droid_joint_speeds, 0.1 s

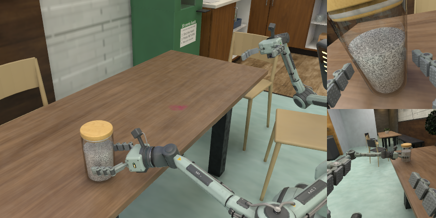R joints 59 41 -10 109 -57 72 -2, 472 -94 299, 7 100 -7, 94 -9 -33, 116. L joints 83 75 -84 95 22 -39 -109, 740 518 66, 93 27 -26, 28 -96 0, 116. Torso joints 136. Camera 114 1102 685, 49 -74 -46, -83 -56 1

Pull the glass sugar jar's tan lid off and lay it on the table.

[0.00, 0.00, 0.00, 0.00, 0.00, 0.00, 0.00, 0.00, -0.01, -0.10, 0.00, -0.16, 0.01, 0.06, -0.03, 0.00, 0.000]
